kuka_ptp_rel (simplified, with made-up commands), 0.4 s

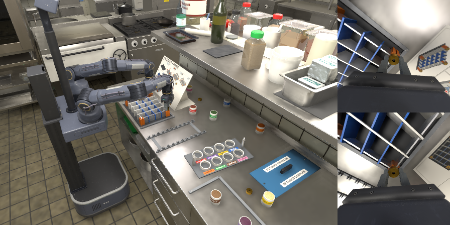R joints 34 60 54 77 -68 77 -101, 568 -262 76, 0 0 -100, 75 66 0, 29. L joints -53 87 -78 69 63 75 113, 562 8 77, 0 0 -100, 83 56 0, 29. Torso joints 580. Base. Camera -63 -1446 1009, 39 71 -59, 88 -48 0

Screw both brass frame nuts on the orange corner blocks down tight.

R: PTP_REL {A1 -2.81, A2 -2.62, A3 -6.35, A4 -0.20, A5 4.93, A6 -3.66, A7 48.80}
R: GRIP(24.5)
L: PTP_REL {A1 1.44, A2 -3.99, A3 6.70, A4 -0.29, A5 -7.02, A6 -3.96, A7 -48.08}
L: GRIP(24.0)
